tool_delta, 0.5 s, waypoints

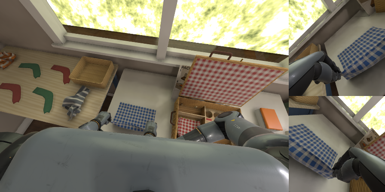R 32 727 121, 6 100 -2, 23 1 97, 0, tips 16 42 123, 24 51 125, 6 48 123, -14 43 56. L -243 725 180, -5 100 0, -23 -2 -97, 0, tips 16 -45 123, 24 -53 126, 6 -45 122, -14 -43 56. Base. Head 6 63. Camera 1600, 0 89 46, 100 0 0

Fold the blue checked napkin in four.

R501541502512500500500t506534481i498480490m500486491r500499501 L500459503488500501500t506467482i498522490m500511493r500500500 B500500500
